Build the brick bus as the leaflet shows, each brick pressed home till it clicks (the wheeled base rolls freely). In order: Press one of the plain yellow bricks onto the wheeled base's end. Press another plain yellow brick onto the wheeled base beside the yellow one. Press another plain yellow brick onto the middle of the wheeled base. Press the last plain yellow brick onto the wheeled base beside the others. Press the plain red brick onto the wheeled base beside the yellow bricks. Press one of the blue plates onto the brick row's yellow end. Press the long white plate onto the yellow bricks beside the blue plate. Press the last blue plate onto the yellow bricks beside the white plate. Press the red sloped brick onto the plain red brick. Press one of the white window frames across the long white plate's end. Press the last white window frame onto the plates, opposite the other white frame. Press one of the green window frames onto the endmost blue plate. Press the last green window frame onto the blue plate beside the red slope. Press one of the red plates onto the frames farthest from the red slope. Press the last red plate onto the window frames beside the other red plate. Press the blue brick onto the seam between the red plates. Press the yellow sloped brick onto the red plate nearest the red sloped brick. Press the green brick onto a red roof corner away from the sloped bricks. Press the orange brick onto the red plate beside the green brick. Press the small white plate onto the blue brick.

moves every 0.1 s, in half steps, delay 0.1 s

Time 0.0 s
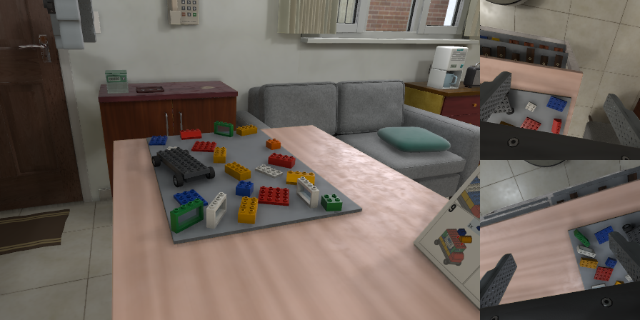C523 R452508360500600500472500596110e428410302 L392517468500600500472500596110e333429471

hold
B503500505
B510500517
B520501533
L501502504 B529501547
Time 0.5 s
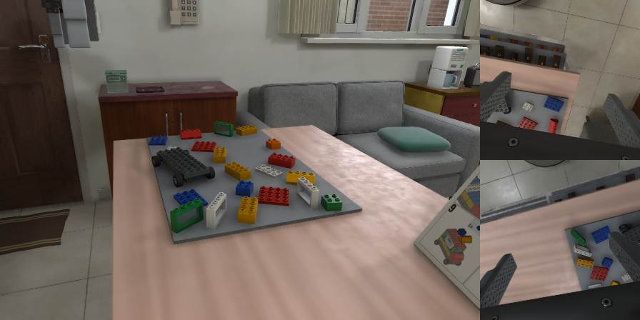C523 R454507368500600500465500594110e433409308 L387516472500600500465500594110e329429472

B536502558
R504502507 L503504506 B540502565
R498500504 B542503569
B541503567
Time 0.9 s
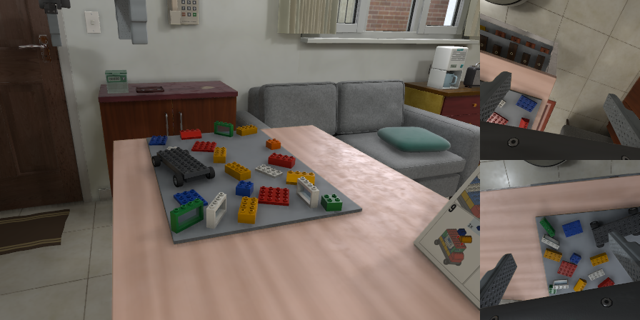C523 R460508394500600500449500586110e451410332 L376517484500600500449500586110e317429473

B538502562
B532502551
B524501540
R499498493 B516501525
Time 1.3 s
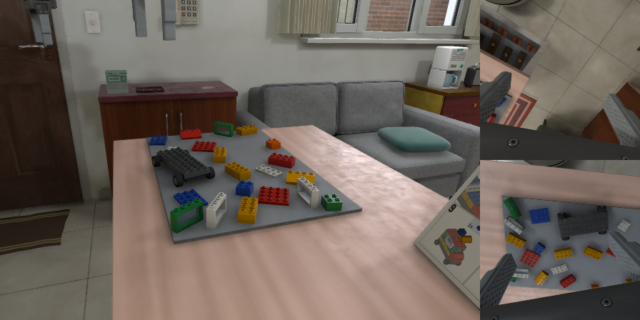C523 R460508418500600500436500577110e462410355 L363517493500600500436500577110e306430472

L500496494 B506500508
R500496492 B501500493
B499500479
B499500466
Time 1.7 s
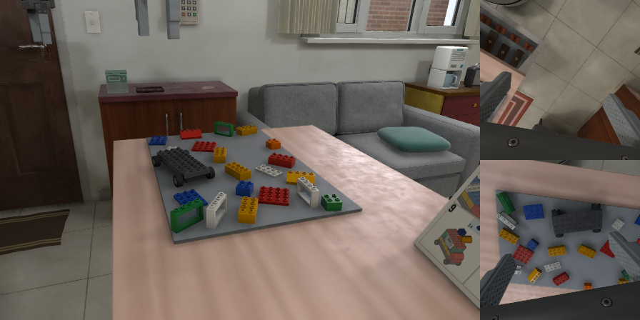C523 R463507416500600500438500578110e463409355 L367517494500600500438500578110e310429474

L507502502 B500500454
R504502499 L507502502 B500500443
B500500435
B500500431
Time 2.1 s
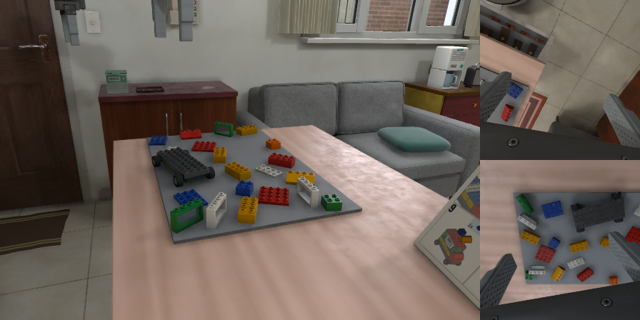C523 R474508402500600500450500587110e464409340 L391517494500600500450500587110e332429483

B500500427
L500498497 B500500426
R500500500 B500500428
B500500432
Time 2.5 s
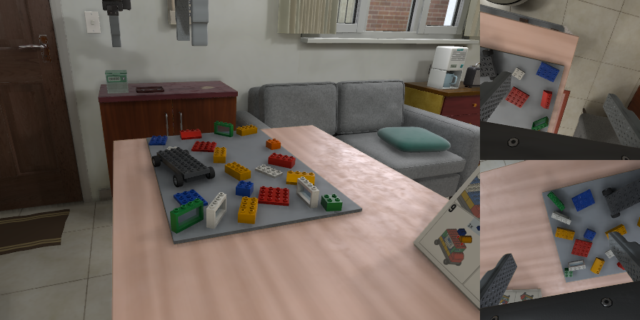C523 R485508375500600500473500596110e461409320 L428517484500600500473500596110e364429489

B500500438
L497500500 B500500447
B500500460
B500500471
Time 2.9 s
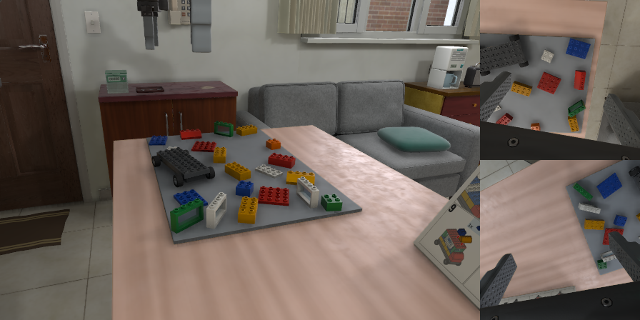C523 R488508358500600500488500599110e456409306 L448517475500600500488500599110e388429489

R498500504 L497500503 B500500485
R498500504 L496500504
hold
hold
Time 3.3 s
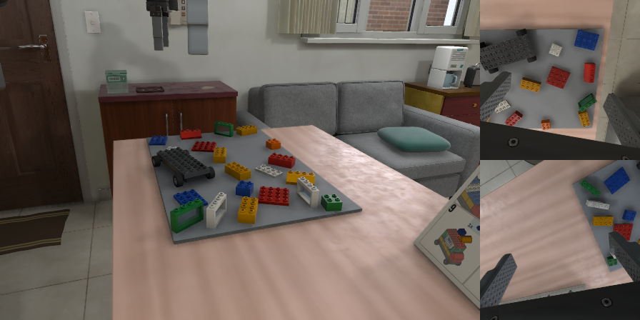C523 R488508357500600500489500599110e455410304 L449517474500600500490500599110e391429488

hold
hold
hold
hold
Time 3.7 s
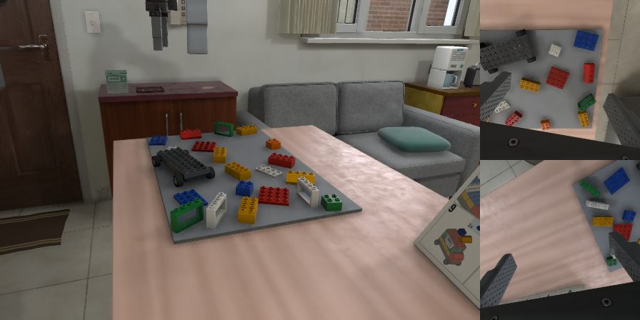C523 R488508357500600500489500599110e455410305 L449517474500600500489500599110e391429488

hold
hold
hold
L499500501499498499500
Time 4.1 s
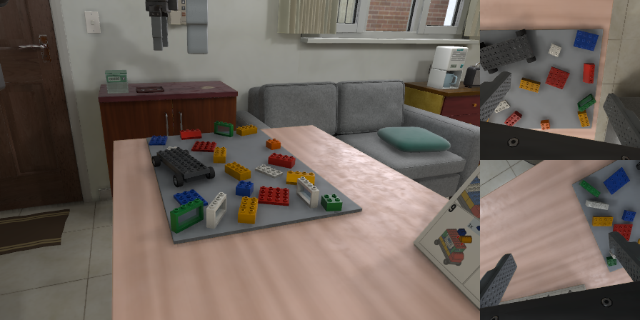C523 R488508357500600500489500599110e455409305 L449517474500600500489500599110e391429488

L497500503497496497500
L494500505496494496500
L493500507494492497500e479508506
L493500507493490496500e476508506
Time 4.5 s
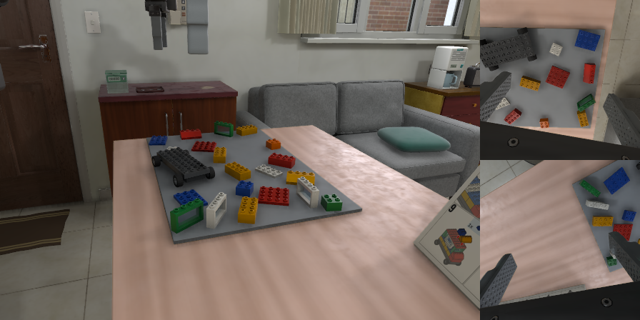C523 R488508357500600500489500599110e455410304 L448517476503600496484504599110e388432490

L493500507492490494500e470514509
L494502505490488493500e468522513
L493506507490486493500e467526514
L494508505488486492500e465530516
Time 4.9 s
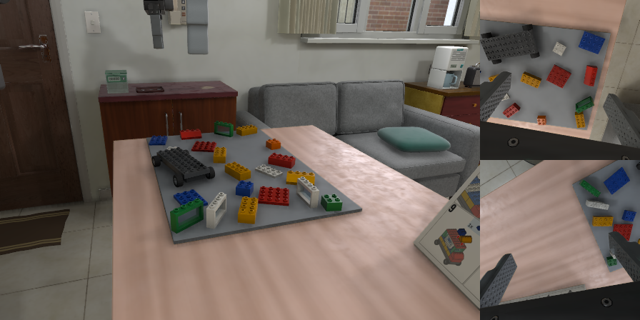C523 R488508357500600500489500599110e455409304 L447518477508599491477511597110e381436492

L496508504486486491500e463536516
L497510500483486491500e464542517
L500512497483488491500e465546519
L502514493481488491500e470550517
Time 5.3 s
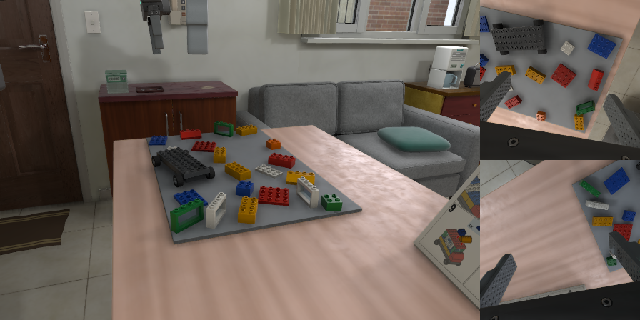C523 R488508357500600500489500599110e455410304 L446520477515597481469523592110e374444496

L506514489479488489500e472554517
L512516483478488491500e477558519
L516516479478490491500e487562518
L522516474476494492500e495564518
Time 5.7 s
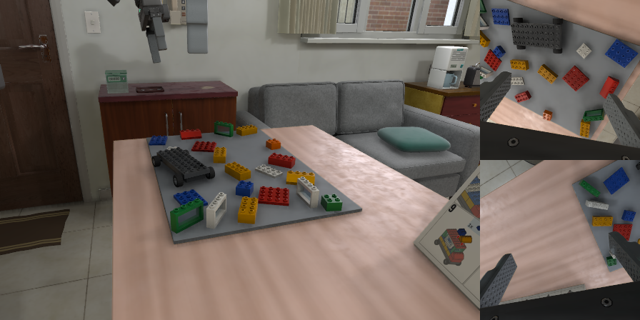C523 R488508357500600500489500599110e455410304 L448523474524592468464539585110e369456500

L528514468475496491500e501564516
L531512463475496491500e509566513
L535508459478500491500e514562515
L541504453479502492500e528554512
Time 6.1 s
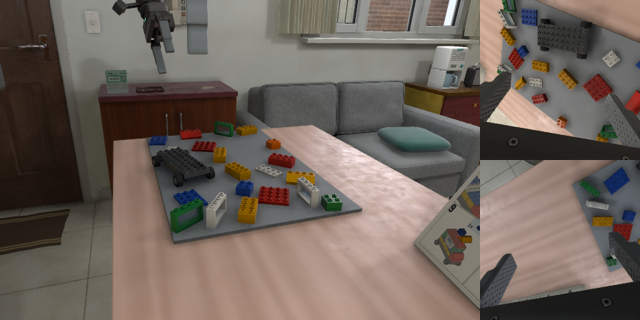C523 R488508357500600500489500599110e455409304 L455526467531583453466556576110e370469503

L544502448478504494500e536556513
L544496445480506494500e541550511
L545492442483510494500e549538506
L542492439485512495500
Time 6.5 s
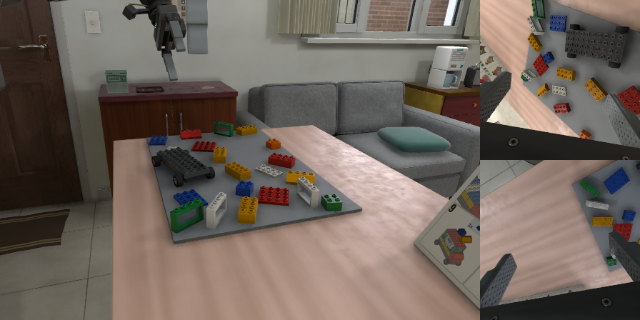C523 R488508357500600500489500599110e455409304 L465525454531573439473568568110e379479505

L538492438489514497500
L532494437494518500500e567520498
Re501500501 L526498440500520500500e570498495
L522500444504522502500e570486495
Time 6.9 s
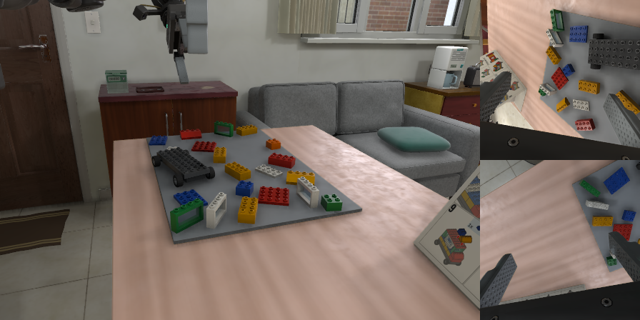C523 R488508357500600500489500599110e455409305 L472525442523571433482571568110e393483505

L513502450508524503500e570480490
L507502455514524503500e568470488
L504502466517522503500e560462488
L502500476520520504500e556452484
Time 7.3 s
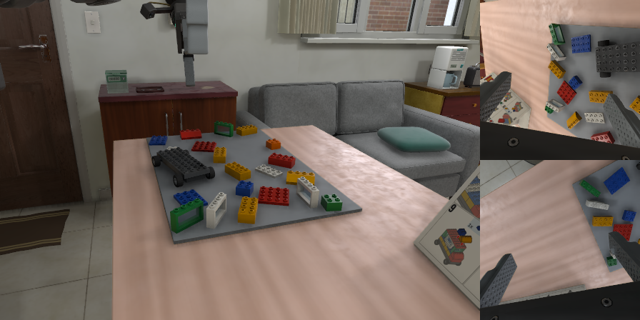C523 R488508357500600500489500599110e455409305 L473525434512577437491564576110e406477502

L499498487523518504500e549446482
L499494496525516504500e543436479
L498492504525514504500e536434477
L498488513527512502500e528434477
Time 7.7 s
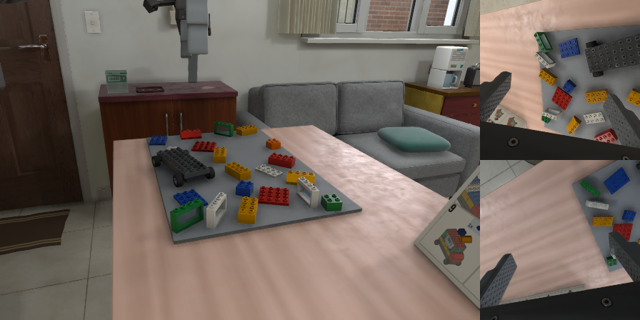C523 R488508357500600500489500599110e455410305 L473524434502587452500548588110e416465498

L495486521527510502500e519434477
L495484527527508502500e512430475
L495482532525504501500e505430473
L494478535525502501500e501436475
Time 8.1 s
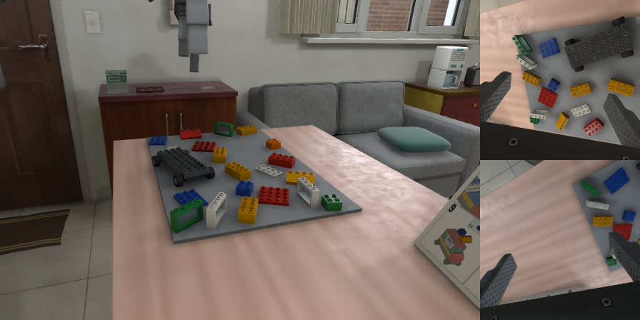C523 R488508357500600500489500599110e455410305 L472521439500594467503533594110e418451493

L492476538525500501500e497442476
L493476539524500499500e494444476
L491474541523498501500e490446477
L492474538520498501500e487450477
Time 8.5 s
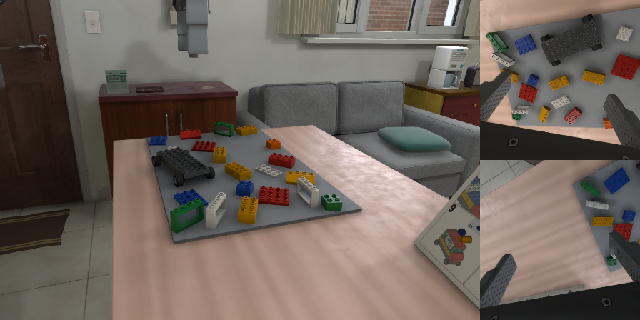C523 R488508357500600500489500599110e455409305 L471515448499599485502515599110e417439488

L490476534517496501500e485456478
L490476531516496499500e485462481
L490478528514496501500e488468484
L492482527511496500500e489472485
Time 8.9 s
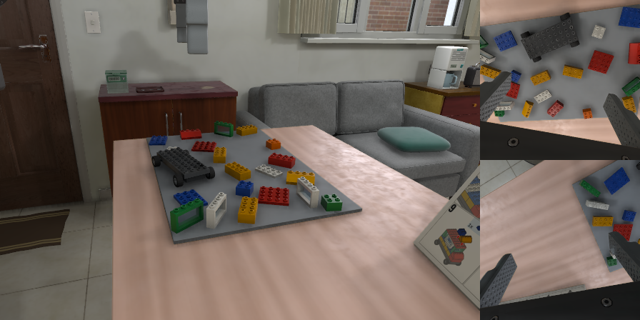C523 R488508357500600500489500599110e455410304 L469511453500600494500506600110e414431485

L494484522510496499500e489478488
L494488517507498499500e490484490
L495492510506498500500
hold
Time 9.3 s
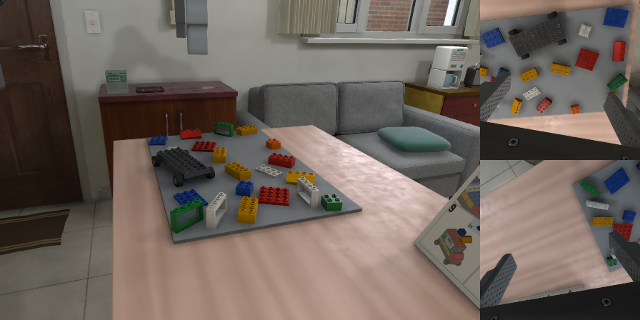C523 R488508357500600500489500599110e455410304 L468508457500600500498500600110e412428483

L499498501
hold
hold
hold
B500500497
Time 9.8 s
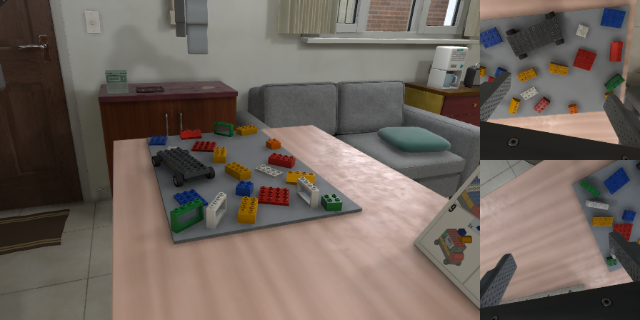C523 R488508357500600500489500599110e455410304 L467508458500600500498500600110e411427483

B500500486
B500500470
R502500496 L504498496 B500500461
L504498493 B500500465
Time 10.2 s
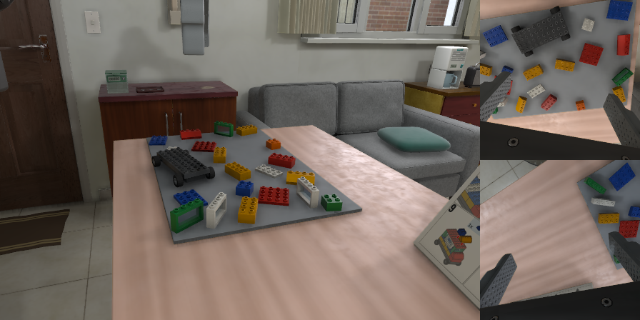C523 R489508349500600500497500600110e452410299 L476508451500600500505500600110e422427479

B500500481
R497500503 L497500503
hold
hold
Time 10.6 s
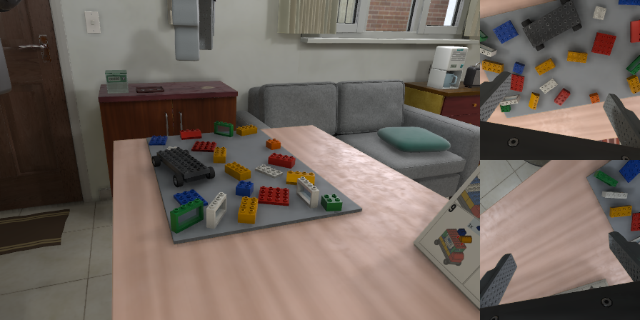C523 R489508345500600500500500600110e450410296 L479508447500600500509500600110e427427478

hold
R503500494
L500498494
hold
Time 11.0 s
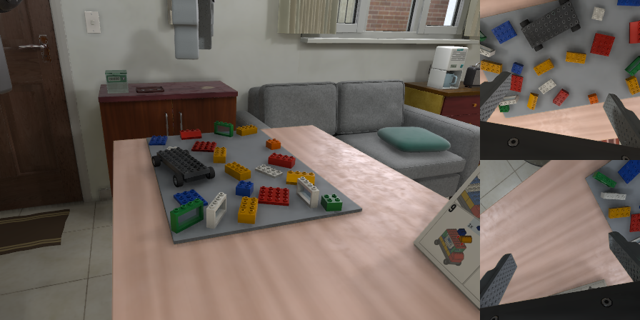C523 R489508344500600500500500600110e450410296 L479508446500600500509500600110e426427478

hold
hold
hold
R500500494 L503510500
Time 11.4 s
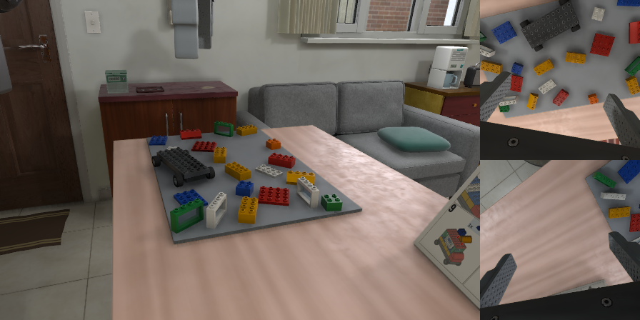C523 R489508345500600500500500600110e450410296 L479508447500600500508500600110e426427478

R500500489 L503526503500498500466e512524513
R501500483 L505552512e522550526
R499500479 L508578517500496500500e527564529
R500500470 L513606523500496500500
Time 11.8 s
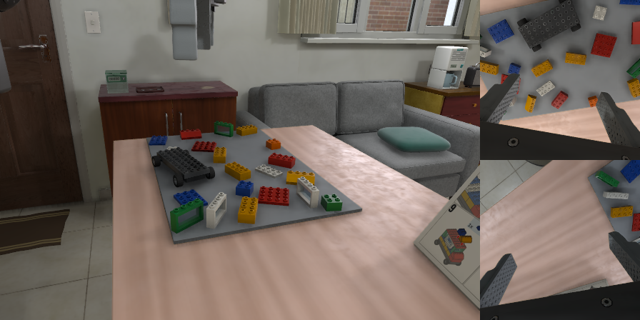C523 R489508341500600500500500600110e450409294 L481521449500600500506500600076e430436482

R500500462 L516626526500494500500e536584527
R500500456 L516636526500494500500e536602530
R500500456 L516640526501494499500e533610527
R499500457 L516642529501494499500e528608521
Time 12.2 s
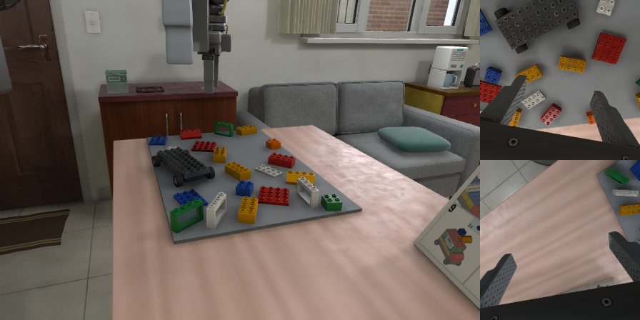C523 R489508333500600500500500600110e449407287 L484546454499600500503500600076e438455487

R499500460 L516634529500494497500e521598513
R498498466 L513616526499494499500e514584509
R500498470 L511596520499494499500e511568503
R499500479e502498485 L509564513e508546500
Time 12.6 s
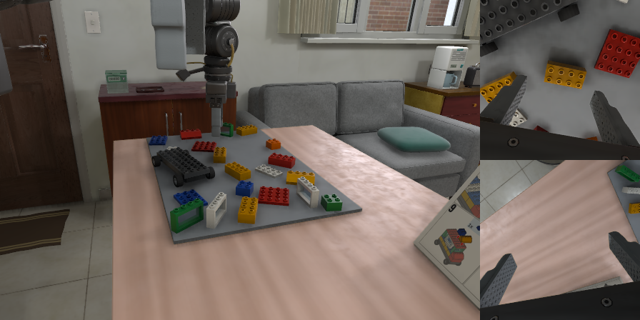C523 R489508326500600500500500600110e448407282 L486570460499600500499500600076e442473489

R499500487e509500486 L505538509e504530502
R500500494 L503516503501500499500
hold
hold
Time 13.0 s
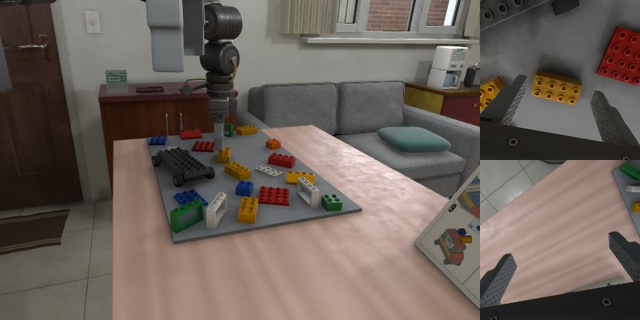C523 R489508325500600500500500600110e449407280 L487575461500600500498500600076e442477489

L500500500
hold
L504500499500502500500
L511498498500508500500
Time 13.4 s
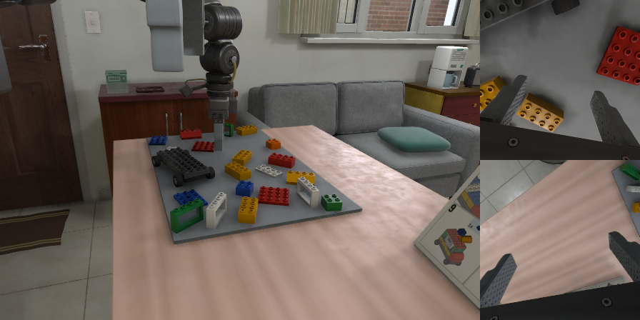C523 R489508325500600500500500600110e449407280 L487575461500600500499500600076e443477489

L524498494500516500500
L539500489500528500500
L549500485500536500500
L554500485500538500500
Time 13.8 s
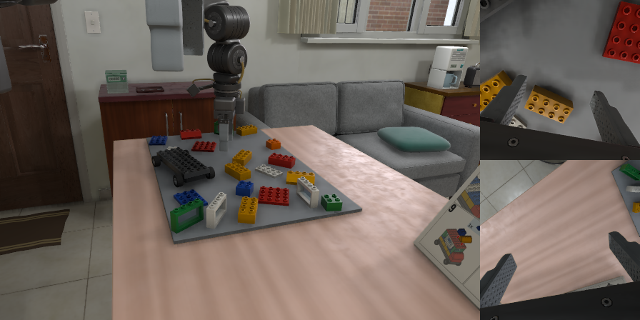C523 R489508325500600500500500600110e449407280 L494575459500600500516500599076e448476485

L546500488500532500500
L533500491500522500500
L517510498500512500500
L507532499
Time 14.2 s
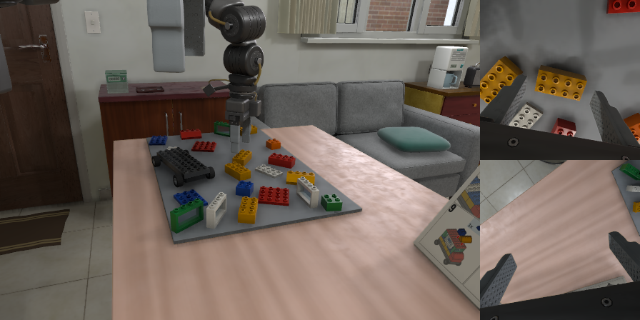C523 R489508325500600500500500600110e449407280 L502576457499600500533500594076e455476480

L500544500
L500540500
L500522500501500499475
L500508500
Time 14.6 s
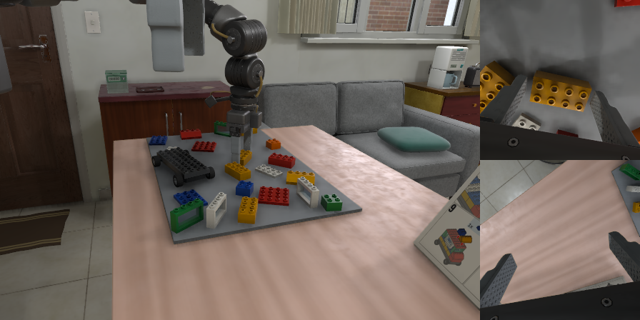C523 R489508325500600500500500600110e449407280 L502584457499600500534500594076e456481479

hold
hold
L499500499
hold
L499492499
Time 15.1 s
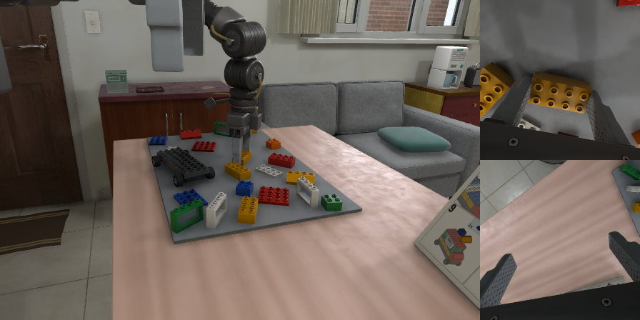C523 R489508325500600500500500600110e449407280 L502584457500600501534500594062e456481479

L496480498500502500500
L485458498500506500500
L465436494500514500500
L438428492500524500500
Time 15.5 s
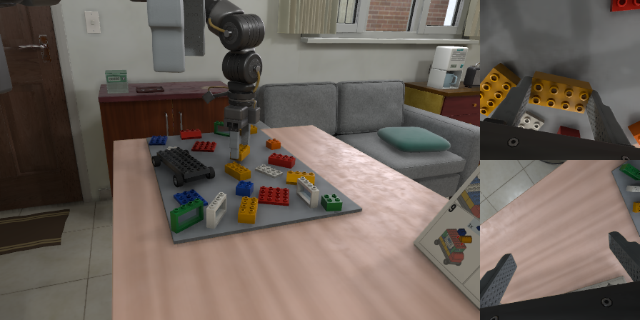C523 R489508325500600500500500600110e449407280 L497574456500600501540499592062e452477482

L413438488499534501500
L390462485499542501500
L375484483499548501500e425496545
L375498483499548501500
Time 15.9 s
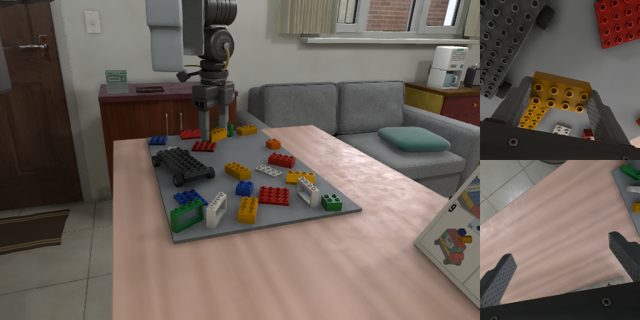C523 R489508325500600500500500600110e449407280 L478567453500600500563500578062e438473492

L389502483500542503500
L411510487501534501500
L438522489500524500500
L461526493499514501500
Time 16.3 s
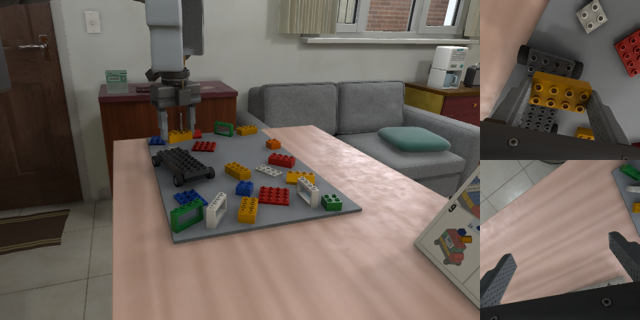C523 R489508325500600500500500600110e449407280 L458570450500600500581500559062e428476496

L482522498499506501500
L494516500
hold
hold
